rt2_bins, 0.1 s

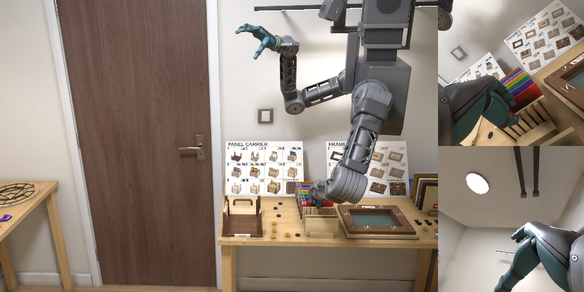R 503 91 834, 53 77 -34, 48 6 88, 96, tips 15 -12 123, 21 106 124, 4 106 125, -13 107 122. L 198 21 109, 6 -28 -96, -16 94 -29, 18, tips 15 -31 125, 21 -64 125, 4 -63 125, -12 -64 122. Base. Camera 241 1653 992, 23 -91 -35, -97 -24 -3

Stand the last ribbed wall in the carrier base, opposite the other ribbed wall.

0 128 128 128 128 128 128 0 128 128 128 128 128 128 128 128 128 128 128 128 128 127 123 130 129 128 207 128 128 128 128 128 128 128 128 128 128 128 128 128 128 128
